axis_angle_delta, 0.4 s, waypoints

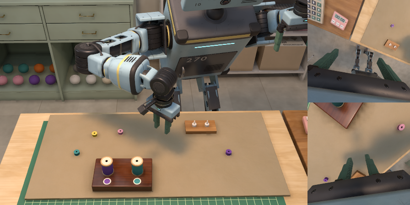R 484 -286 115, 0 -1 -100, -77 -64 1, 36. L 422 181 360, 0 0 -100, 0 -100 0, 110. Base. Camera 1319 -475 996, -73 14 -67, 19 98 0

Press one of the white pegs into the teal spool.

right position: -7.0 14.4 -3.6; rotation: 0.86 0.50 0.08 0.4
left position: 0.0 0.0 0.0
base: 0.0 0.0 0.0
